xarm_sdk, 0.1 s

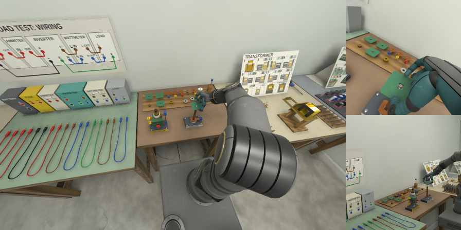R 407 -54 156, 1 39 -92, 100 -2 0, 32, tips 13 9 94, 13 69 95, 5 38 53. Base. Head -10 52. Camera 13 146 614, 61 -11 -79, -17 -99 0
arm.set_servo_cartesian([406.9, -53.5, 155.6, 179.9, -23.0, 89.1])
arm.set_gripper_position(336)
arm.move_thumb(13.1, 9.1, 94.1)
arm.move_index(13.3, 69.3, 94.5)
arm.move_middle(5.3, 37.8, 52.7)
base.move(0.0, 0.0, 0.0)
head.move(-9.9, 52.1)

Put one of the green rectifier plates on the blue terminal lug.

arm.set_servo_cartesian([407.3, -53.2, 138.1, 179.9, -23.0, 89.0])
arm.set_gripper_position(177)
arm.move_thumb(13.1, 13.0, 93.8)
arm.move_index(13.7, 65.5, 94.6)
arm.move_middle(5.3, 37.8, 52.6)
base.move(-0.2, 0.0, 0.0)
